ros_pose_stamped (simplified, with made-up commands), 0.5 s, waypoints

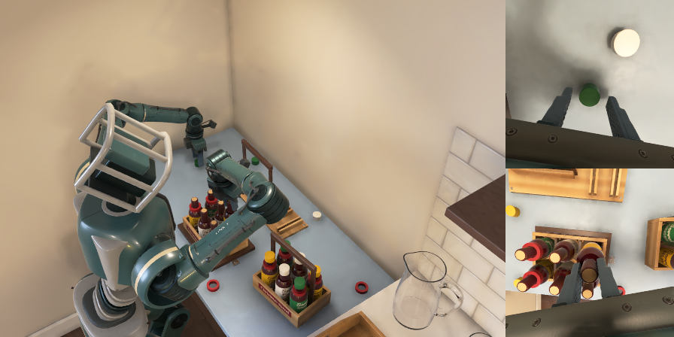R 374 26 203, 18 6 -98, 31 -95 0, 24. L 484 470 31, 0 0 -100, -13 -99 0, 52. Base. Camera -226 -1058 1440, 40 63 -66, 84 -55 -2
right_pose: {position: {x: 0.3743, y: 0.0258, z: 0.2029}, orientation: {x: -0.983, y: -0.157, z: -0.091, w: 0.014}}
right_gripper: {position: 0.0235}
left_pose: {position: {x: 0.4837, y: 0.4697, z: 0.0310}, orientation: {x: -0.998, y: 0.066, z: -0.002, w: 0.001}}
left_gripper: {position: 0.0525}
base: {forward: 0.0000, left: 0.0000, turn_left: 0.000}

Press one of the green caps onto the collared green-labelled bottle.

right_pose: {position: {x: 0.3736, y: 0.0263, z: 0.1516}, orientation: {x: -0.984, y: -0.150, z: -0.093, w: 0.014}}
right_gripper: {position: 0.0137}
left_pose: {position: {x: 0.4843, y: 0.4700, z: 0.0137}, orientation: {x: -0.998, y: 0.066, z: -0.003, w: 0.001}}
left_gripper: {position: 0.0202}
base: {forward: -0.0011, left: 0.0009, turn_left: 0.000}
